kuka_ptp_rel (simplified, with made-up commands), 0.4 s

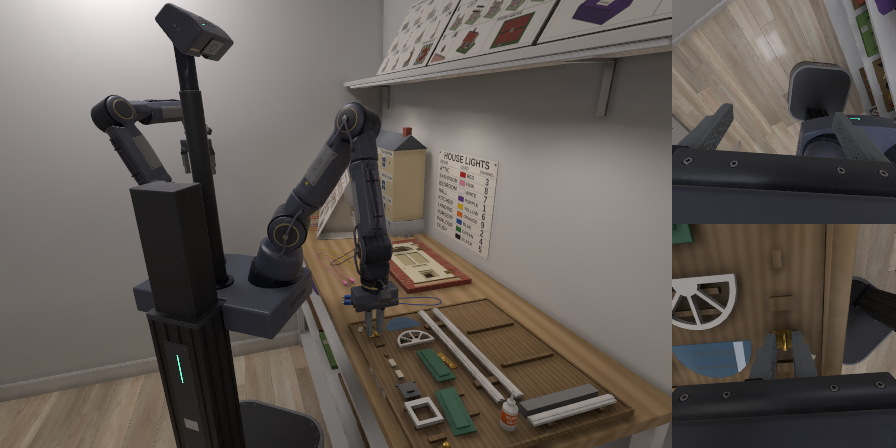R joints 72 16 -42 128 43 27 -3, -29 -473 912, 0 0 -100, -58 81 0, 16. L joints -6 -9 -4 99 -21 91 2, 322 311 1231, 0 0 -100, 0 -100 0, 110. Torso joints 588. Base. Camera -807 -672 1471, 89 34 -32, 34 -94 -3

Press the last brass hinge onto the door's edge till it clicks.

R: PTP_REL {A1 -0.10, A2 0.03, A3 -0.01, A4 0.07, A5 -0.01, A6 -0.10, A7 0.07}
R: GRIP(0.4)
